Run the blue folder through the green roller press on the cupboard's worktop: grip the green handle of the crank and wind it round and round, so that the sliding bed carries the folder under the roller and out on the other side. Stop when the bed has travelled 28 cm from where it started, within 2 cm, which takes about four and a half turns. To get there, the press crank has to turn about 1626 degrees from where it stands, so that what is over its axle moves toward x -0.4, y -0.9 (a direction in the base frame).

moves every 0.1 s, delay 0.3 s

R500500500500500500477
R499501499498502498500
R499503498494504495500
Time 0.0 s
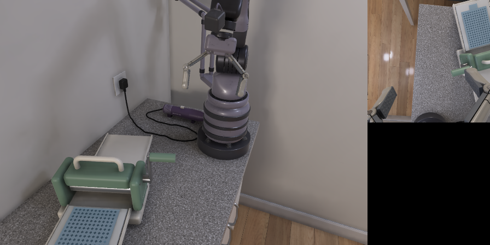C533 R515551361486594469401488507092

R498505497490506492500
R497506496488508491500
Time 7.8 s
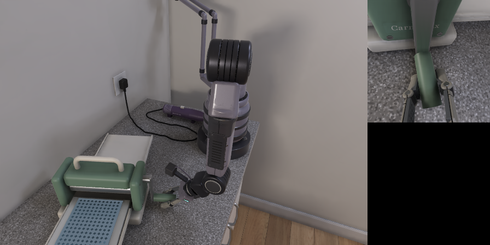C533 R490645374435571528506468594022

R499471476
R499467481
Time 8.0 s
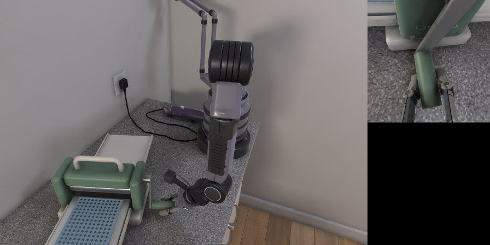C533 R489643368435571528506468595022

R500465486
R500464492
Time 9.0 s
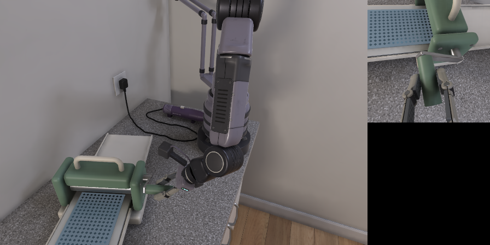C533 R489611358435571528506468595023

hold
hold
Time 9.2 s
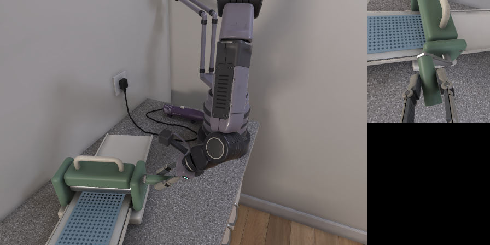C533 R489607361435571528506468595023

R501495509
R501491520
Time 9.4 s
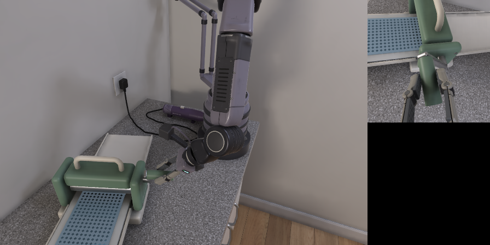C533 R489605362435571528506468595023

R502491530
R502493536
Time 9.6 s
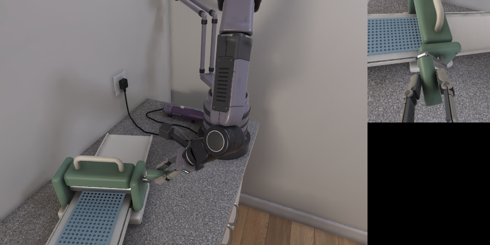C533 R489605362435571528506468595023

R502499537
R502507535
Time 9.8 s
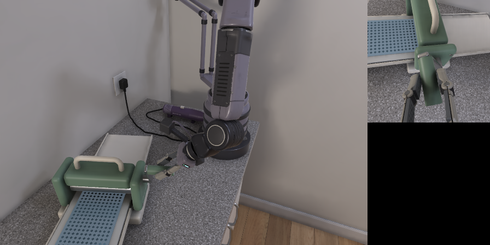C533 R490603366435571527505469595023

R502516532
R502523530
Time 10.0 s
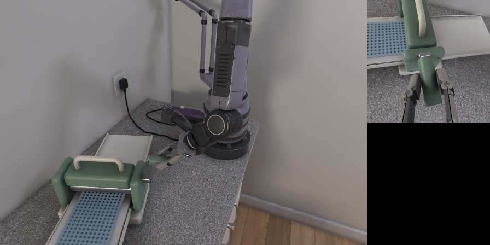C533 R490601373435571527505469595023

R502528526
R501532521
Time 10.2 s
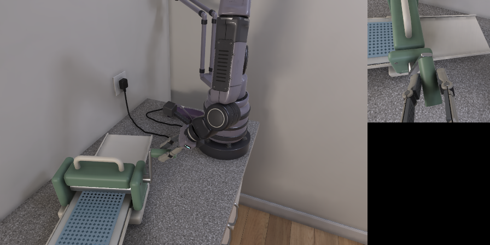C533 R490602380435571527505469595023

R501534515
R501536510
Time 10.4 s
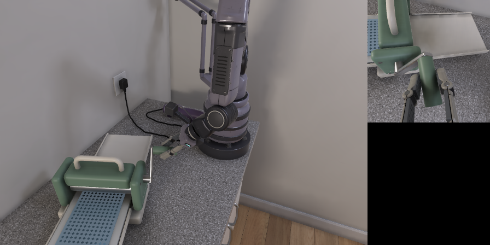C533 R491607387435571528506468595023

R500536505
R500535500
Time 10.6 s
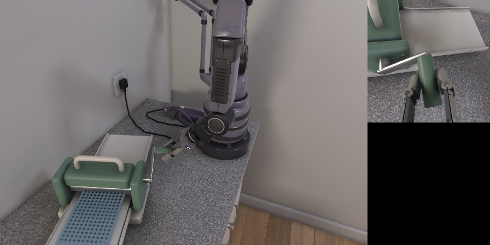C533 R491613392435570528506468595023

R499534495
R499532490
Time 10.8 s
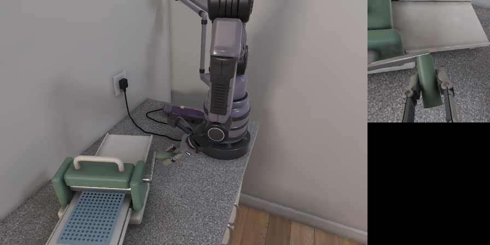C533 R491619394435571528506468595023

R499529485
R498526480
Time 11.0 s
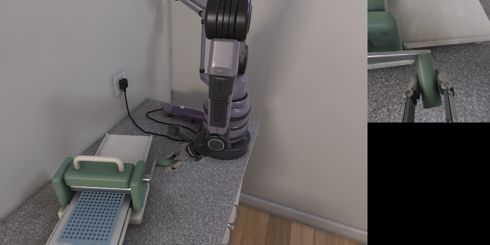C533 R491628394435571528505468595022

R498521471
R497514464
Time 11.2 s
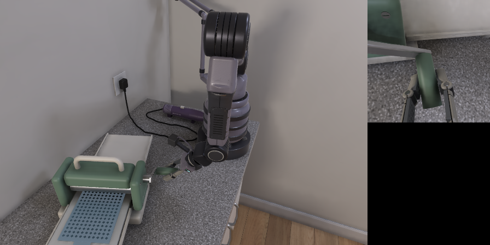C533 R491635392435571528505468595022

R497506461
R498500462
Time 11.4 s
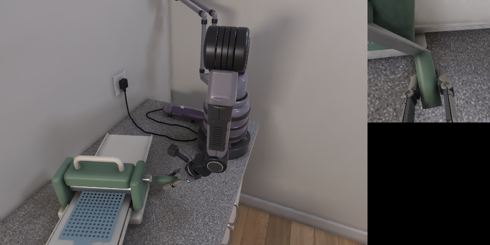C533 R491640388435571528506468595022

R498494466
R498488469
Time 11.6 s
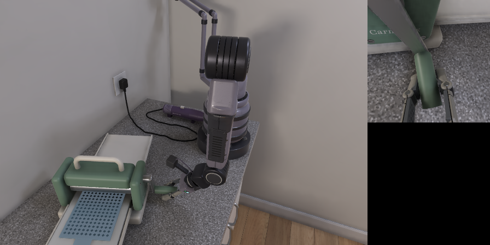C533 R490644380435571528506468594022

R498479472
R499473475
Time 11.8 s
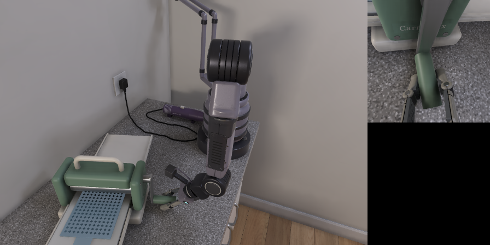C533 R490644373435571528506468594022

R499468479
R499465484
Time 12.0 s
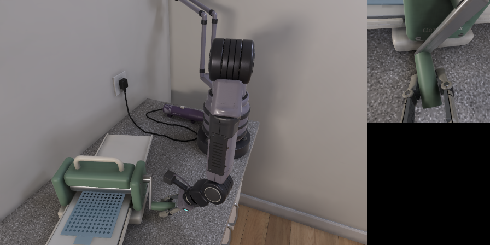C533 R490643368435571528506468595022

R499463490
R500464496
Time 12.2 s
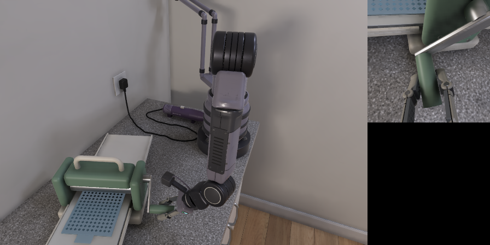C533 R489637360435571528506468595023

R500465501
R501466506
